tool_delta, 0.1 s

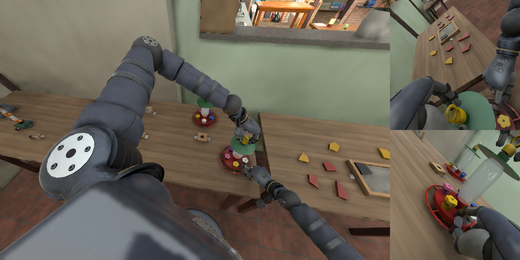R 283 696 238, -11 95 29, -32 -31 90, 0, tips 33 78 94, 29 110 121, 5 40 64, -10 38 58, -22 37 54. L 232 504 334, -1 100 0, -100 -1 7, 31, tips 15 -24 124, 23 -69 125, 6 -70 125, -10 -41 66, -21 -39 60. Base. Head 41 52. Camera 1504, 0 79 62, 100 0 0

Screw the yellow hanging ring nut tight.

R500492510506500500500t500500500i498482504m500500500r500500500l501500501 L498498501500500472501t500499500m500500500r500500500l500500499 B500500500 E499500
